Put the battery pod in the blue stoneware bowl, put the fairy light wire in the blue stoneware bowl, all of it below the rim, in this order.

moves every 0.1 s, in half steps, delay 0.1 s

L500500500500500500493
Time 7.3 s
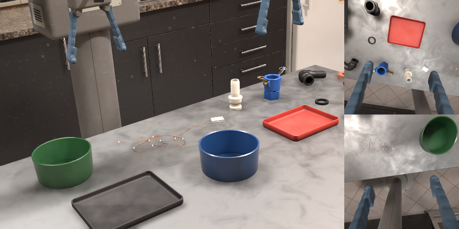C525 R447586539500600500417500444124e370526507 L567582561500600500417500444124e566535643

L492510500500494500500
L477524498500484500480
L456548497500468500500
L435570495500452500472
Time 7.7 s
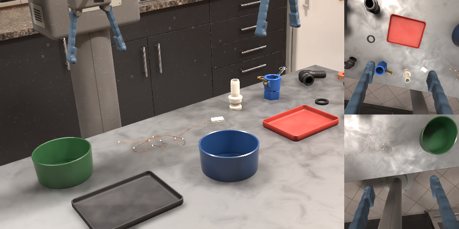C525 R447586539500600500417500444124e370526507 L564586561500600500422500438104e566536643

L419588494500440500500
L408598495500434500485
L404602493499430501500
L401606493499428501486
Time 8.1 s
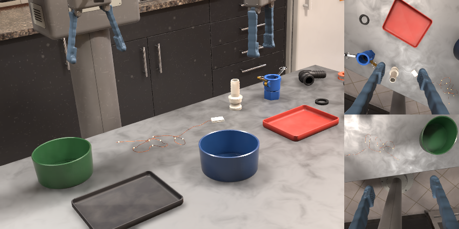C525 R447586539500600500417500444124e370526507 L551601560501600500448501414074e566540642

L401606493499428501500
L401606493499428501487
L404602493499430501500e487542462
L409598493499432501495e485544461
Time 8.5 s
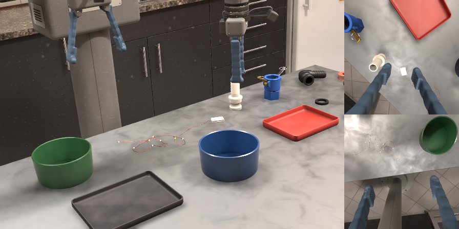C525 R447586539500600500417500444124e370526507 L535618559501600500486500401047e565545636

L422582494499442501500e485540463
L438566495499454501500
L460542498499470501500
hold
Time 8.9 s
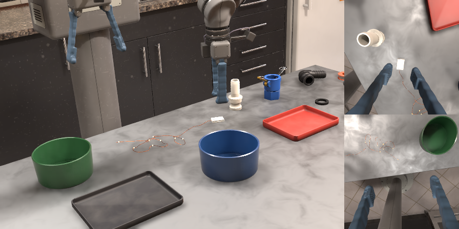C525 R447586539500600500417500444124e370526507 L524630558500600500515500401042e562551631

L492508500
hold
L497500500500500500500
L500500500
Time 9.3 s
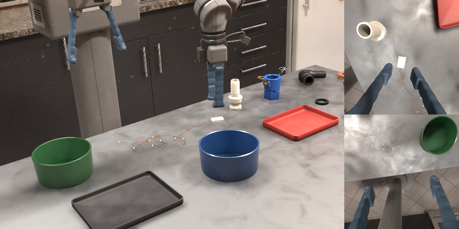C525 R447586539500600500417500444124e370526507 L522631558500600500517500402042e562551631

L500504500
L501518501
L501534501
L500548503500498500500
L500554503
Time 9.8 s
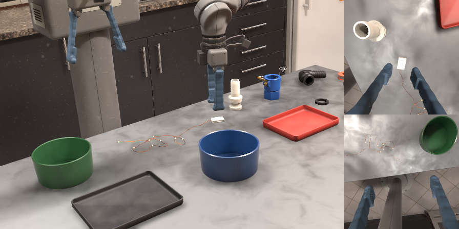C525 R447586539500600500417500444124e370526507 L523635558500600500518500402042e562554630

L499552501
L500548500
L500542500
L500536500
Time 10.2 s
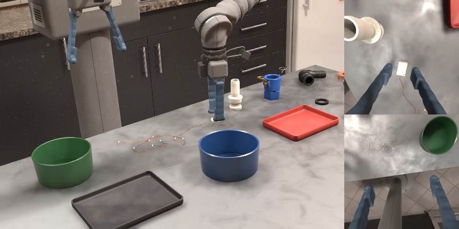C525 R447586539500600500417500444124e370526507 L523643558500600500518500402042e561559630

L500524500
hold
L500510500500500500490
L500510500500500500490
L500510500500500500490
hold
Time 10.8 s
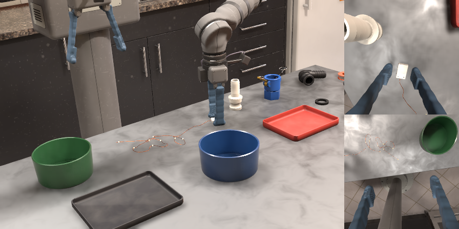C525 R447586539500600500417500444124e370526507 L523645558500600500518500402042e560560630

hold
L500510503500500500468
hold
hold
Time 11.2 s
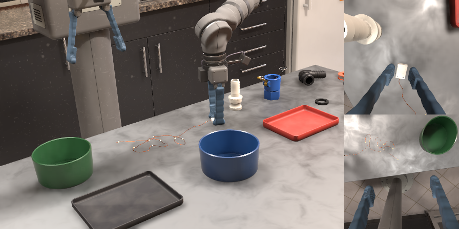C525 R447586539500600500417500444124e370526507 L523645558500600500518500402032e560560630

hold
hold
hold
hold
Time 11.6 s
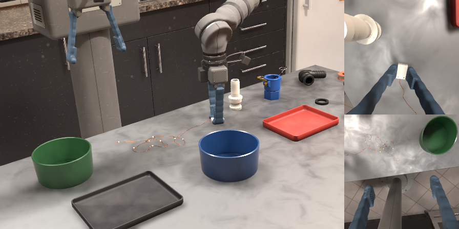C525 R447586539500600500417500444124e370526507 L523645558500600500518500402020e560560630

L500488500
L501466499
L500430494
L501400490
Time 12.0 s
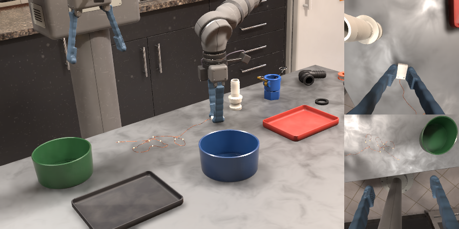C525 R447586539500600500417500444124e370526507 L523641558500600500518500402020e561557630

L501384487
L501376487
L502374480
L504376470500502500500
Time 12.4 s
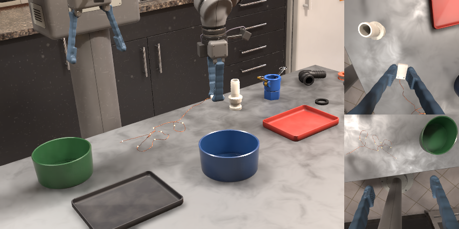C525 R447586539500600500417500444124e370526507 L523622556500600500518500402020e562545629

L506388448499508499500e484442465
L510404423497514497500
L514430399494524494500
L516452382491530494500
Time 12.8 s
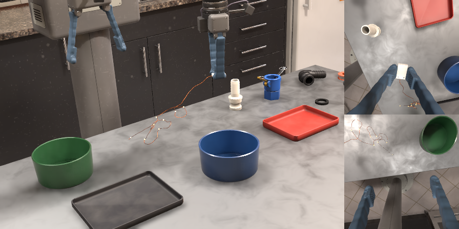C525 R447586539500600500417500444124e370526507 L524605545501600499512499401020e558537622

L518474372490534493500
L517490367487536493500
L517498364489536492500
L517500364487534493500
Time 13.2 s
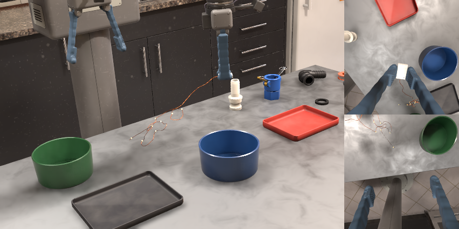C525 R447586539500600500417500444124e370526507 L527602524503600494492494401020e550539608

L519502365489534492500
L519502365486534492500
L518502370487532490500
L516504379489530492500
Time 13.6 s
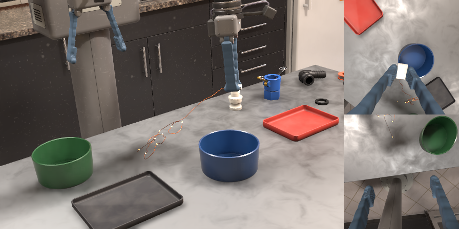C525 R447586539500600500417500444124e370526507 L530602502504599488473489404020e535542594

L512502401490524493500
L510502426491518494500
L508502455
L505502477496506496500
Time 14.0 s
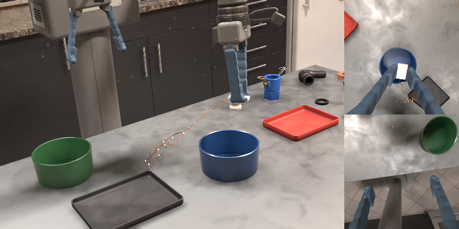C525 R447586539500600500417500444124e370526507 L532602489504598483462486409020e518542583

hold
hold
hold
hold
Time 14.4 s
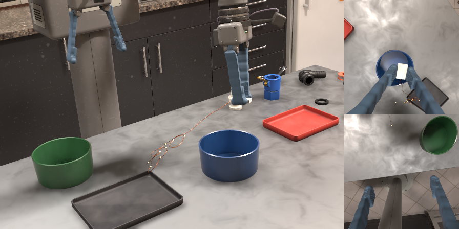C525 R447586539500600500417500444124e370526507 L532602488506598482461486409020e517542582

L500518500
L501540499
L500564497497500500500
L500580497496500499500
L501588499493500499500
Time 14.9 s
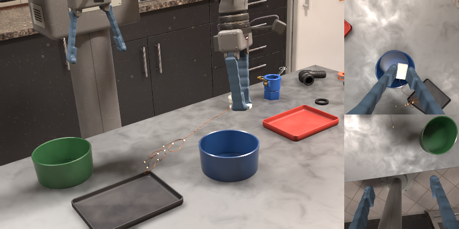C525 R447586538500600500417500444124e370526507 L532608488506598482461485409020e518546583

L500592500491500497500
L501592499491500497500
L500590500491500497500
L500584500
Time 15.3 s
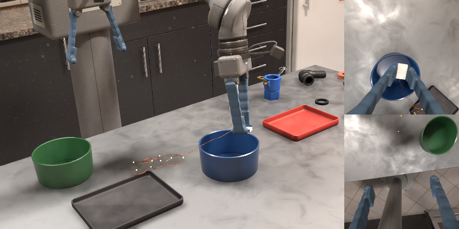C525 R447586539500600500417500444124e370526507 L532623487507597478461482410020e521555585

L500576500496500499500
L500568500
L499562499
L501552499
